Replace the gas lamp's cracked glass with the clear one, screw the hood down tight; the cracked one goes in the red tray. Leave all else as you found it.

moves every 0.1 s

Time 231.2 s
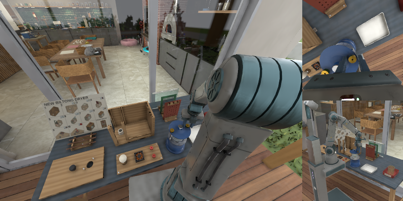C541 R557638347500600501599500489036e536524282

R500500500500478500500
R500500501500458500500
R500500500500447499500
R500500500500445499500e504500499
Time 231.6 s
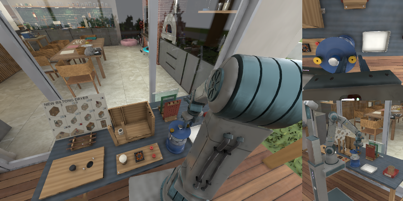C541 R557638347500600500589500545036e537524282

R500500500500445500500
R501500499500445500500
R499500500501445500500
R499500500501445500500
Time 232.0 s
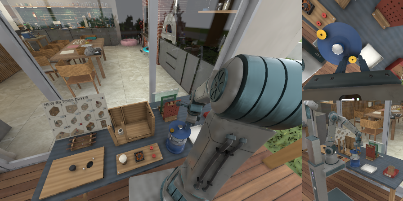C541 R557638347500600500532500595036e538524282

R500500500500445500500
R501500500500445500500
R500500500500445500500
R500500500500445499500
